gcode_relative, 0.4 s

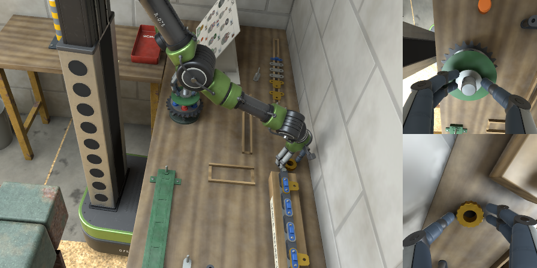R 633 -182 839, 0 0 -100, -80 -60 0, 56, tips 0 -37 145, 12 37 146, -12 37 146. L 226 13 935, -1 0 -100, 100 6 0, 38, tips 0 28 145, 12 -27 146, -12 -28 147. Base. Camera 341 -1113 1894, -2 69 -72, 99 12 8

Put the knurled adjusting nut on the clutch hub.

T1 G91 G1 X0.0 Y0.0 Z0.0 A0.0 B0.0 C0.0 S28.0
T1 M100 (thumb) 0.0 8.8 0.6
T1 M100 (index) 0.0 -8.2 0.0
T1 M100 (middle) 0.0 -8.7 0.1
T2 G91 G1 X0.0 Y0.0 Z0.0 A0.0 B0.0 C0.0 S44.5
T2 M100 (thumb) 0.0 12.5 2.0
T2 M100 (index) 0.0 -9.6 1.1
T2 M100 (middle) 0.0 -12.1 2.0
